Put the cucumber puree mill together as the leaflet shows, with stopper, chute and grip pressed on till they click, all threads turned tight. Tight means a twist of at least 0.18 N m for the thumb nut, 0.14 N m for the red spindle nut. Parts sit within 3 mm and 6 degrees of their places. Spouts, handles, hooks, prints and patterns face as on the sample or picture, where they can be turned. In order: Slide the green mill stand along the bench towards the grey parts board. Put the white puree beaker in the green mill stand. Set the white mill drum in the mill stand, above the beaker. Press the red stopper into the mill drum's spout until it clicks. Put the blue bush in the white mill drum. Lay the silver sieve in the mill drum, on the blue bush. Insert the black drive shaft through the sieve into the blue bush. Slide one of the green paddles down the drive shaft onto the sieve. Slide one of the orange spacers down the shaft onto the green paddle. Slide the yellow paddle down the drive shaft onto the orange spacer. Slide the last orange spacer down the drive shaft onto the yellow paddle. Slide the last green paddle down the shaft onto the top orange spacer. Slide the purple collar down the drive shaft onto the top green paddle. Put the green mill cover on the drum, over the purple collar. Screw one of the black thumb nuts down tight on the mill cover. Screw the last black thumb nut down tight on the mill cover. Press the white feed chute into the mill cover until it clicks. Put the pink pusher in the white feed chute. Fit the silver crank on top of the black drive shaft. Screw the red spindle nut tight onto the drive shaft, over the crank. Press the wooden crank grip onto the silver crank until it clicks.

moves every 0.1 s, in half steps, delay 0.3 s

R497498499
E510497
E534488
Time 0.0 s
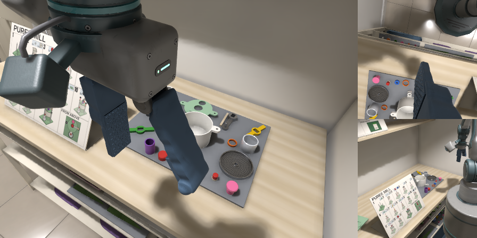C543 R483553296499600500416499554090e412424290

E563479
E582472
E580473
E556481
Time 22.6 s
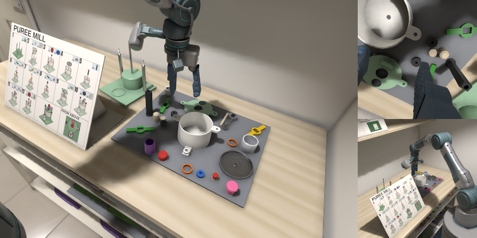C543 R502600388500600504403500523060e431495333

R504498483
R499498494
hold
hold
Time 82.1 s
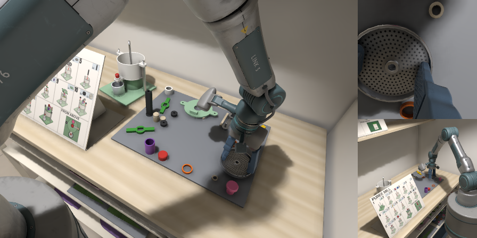C543 R541629354492600505416490553067e486495318

R435436564500490500500
R434436563501490502500
R434436563501492502500
R436436563500492500500
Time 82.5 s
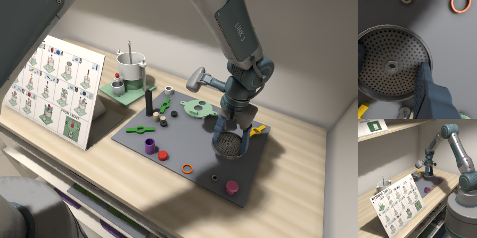C543 R530617365492600505413491549067e476488321

R434434565500492500500
R433436563501492502500
R433438564501490502500
R433442565500490500500
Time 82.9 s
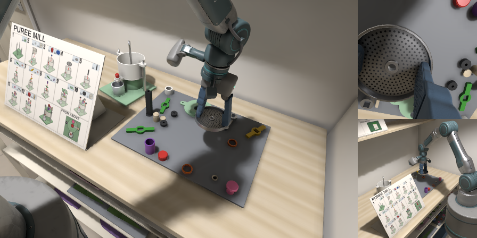C543 R517604378492600504410491543067e465481324

R432446568500490500500
R429454568501490502500
R428458571503492501500
R425464572503492501500
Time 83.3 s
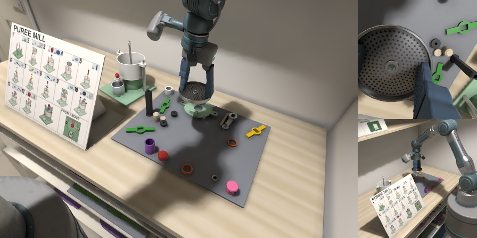C543 R503591393492600503408491537067e455478327

R425470573501490502500
R425478574500488500500
R425484574500490500500
R422490575501490502500
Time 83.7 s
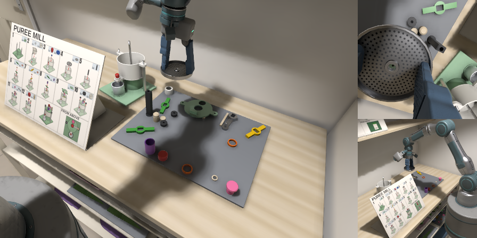C543 R488583408491600503405490531067e449479332

R423494576503490501500
R424496575503490501500
R423496575503490501500
R423498576501490502500
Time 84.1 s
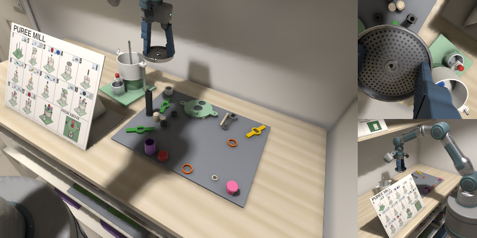C543 R471581425491600502403490523067e443484341

R425498573500488500500
R434498565502490499500
R446498552502492501500
R467504530502496502500
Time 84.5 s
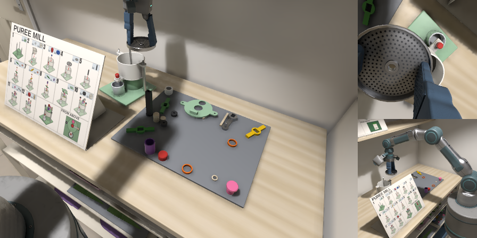C543 R455581441490600501402490516067e437493353

R486510513
R496506501
hold
R499496496
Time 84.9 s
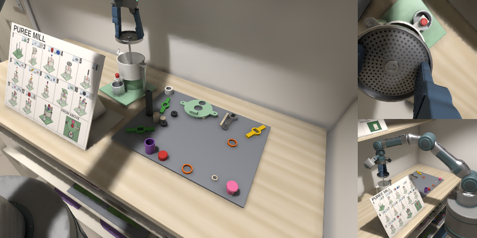C543 R445582451490600501401490511067e434499358

hold
hold
hold
R503496495
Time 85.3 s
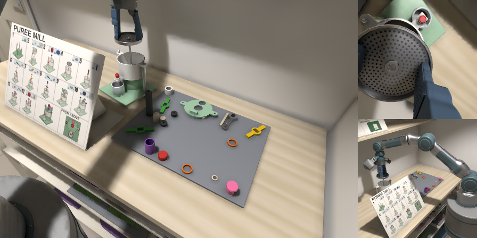C543 R445583452490600501401490511067e434499359

R505496493
hold
hold
R502496498
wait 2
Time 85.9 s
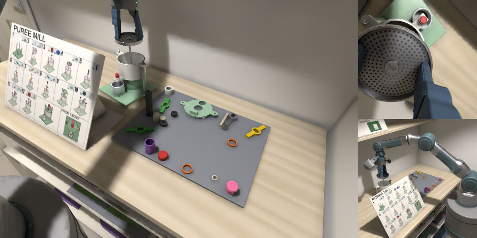C543 R445583451490599501401490511067e434498358

hold
R499498496
R499502496
R499504496
R499506496
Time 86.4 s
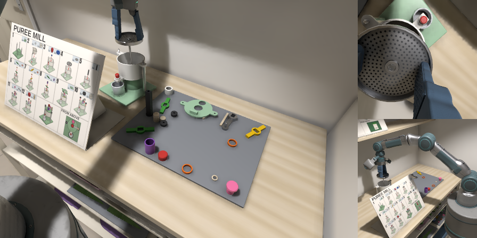C543 R445583451490600501401490511067e434499358

R499506496
hold
hold
hold
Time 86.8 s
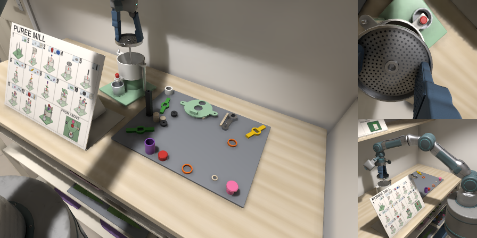C543 R445585451490600501401490511067e434499358

R501510496
R502526498
R502548498
R501560496
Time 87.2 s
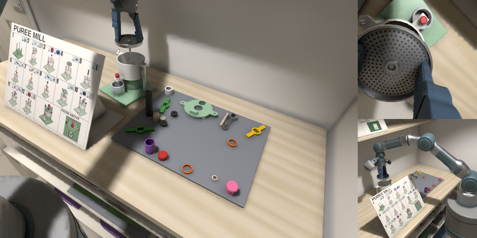C543 R445586451490600501401490511067e434499359

R501556496
R501540496
R501530496
R499526496
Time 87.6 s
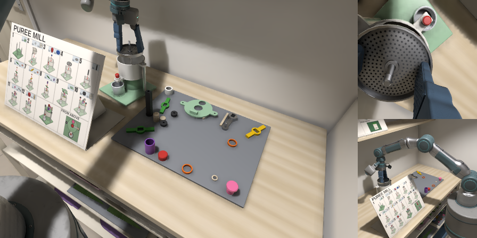C543 R445598451490599501401490511067e434502361

R500534498
R500542498
R502540498
R502528498
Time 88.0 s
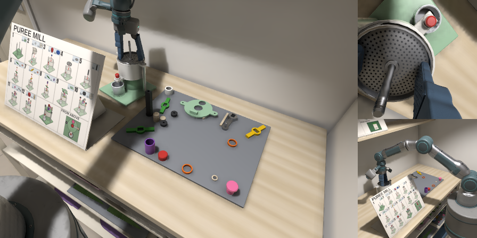C543 R445605451490600501401490511066e435505363

R501510496
hold
hold
R501498496500500500494
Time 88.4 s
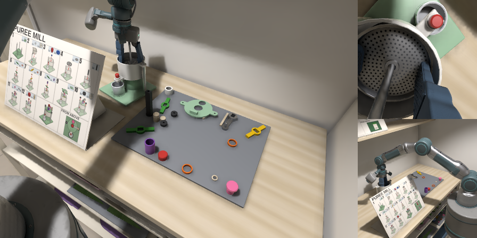C543 R445611451491600501401491511066e435507364

hold
hold
R500496498
hold
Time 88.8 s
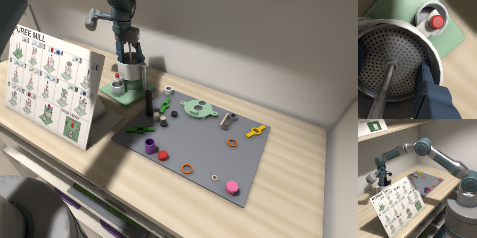C543 R445611451491600501401491511060e435507364

hold
hold
R501486496
R503472495
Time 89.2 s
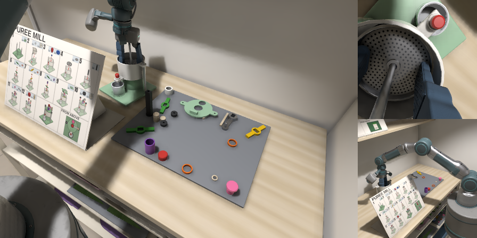C543 R445611451491600501401491511060e435507364

R503446495
R498420498
R500400498
R503394495500498502500
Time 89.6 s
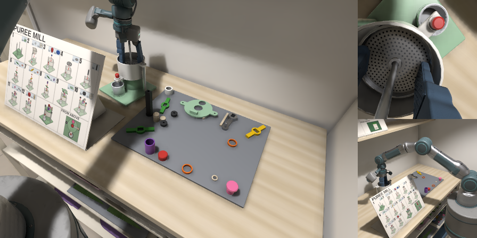C543 R446606451491600501401491511060e435505363

R509404484502492500500
R518426468504482499464
R531462444508464497500
R547492423510450497500
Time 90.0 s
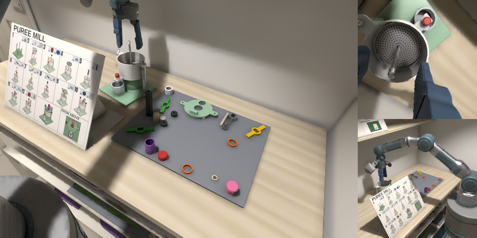C543 R446586450491600502401491509060e434498358

R554510410512442497500
R557516406514438499500
R557518403514436499500
R555518402515436500500
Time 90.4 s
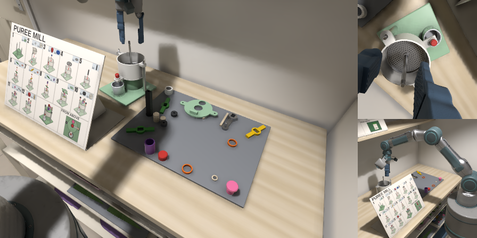C543 R455582436491599506403493475024e437485345

R554518402513436504500
R554520404511438505500
R546526418509446505500
R534536436507458505500
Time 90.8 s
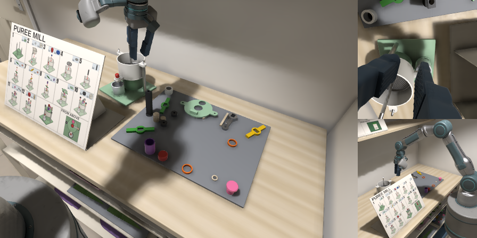C543 R467587416485598513426497433024e442476331

R520556463504476502500
R508570483500490500500
R500560496
R499538498
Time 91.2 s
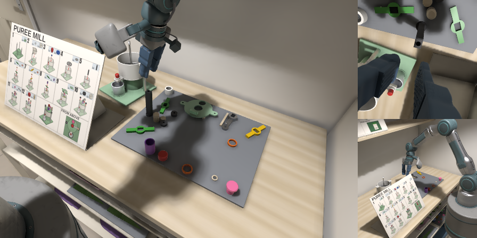C543 R475595402477596514450501414024e449476327

R499516498
R498504497
hold
hold
